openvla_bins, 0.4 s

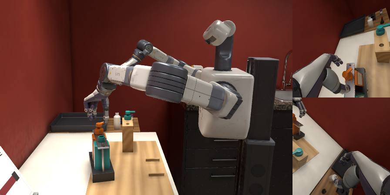R -109 -81 1495, -2 98 20, -97 3 -25, 52, tips 15 13 125, 24 80 126, 7 80 125, -10 40 66, -22 39 59. L -191 86 1097, -2 98 20, 71 16 -69, 71, tips 15 -4 125, 24 -89 125, 7 -90 125, -10 -40 66, -22 -39 60. Base. Camera 1317, 2 -98 -20

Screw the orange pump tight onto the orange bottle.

128 128 128 128 128 128 137 128 128 128 128 128 128 128 128 128 128 128 128 128 128 128 128 132 129 128 128 128 167 128 125 128 128 132 128 128 132 129 128 128 128 128 128 128 128 128 128
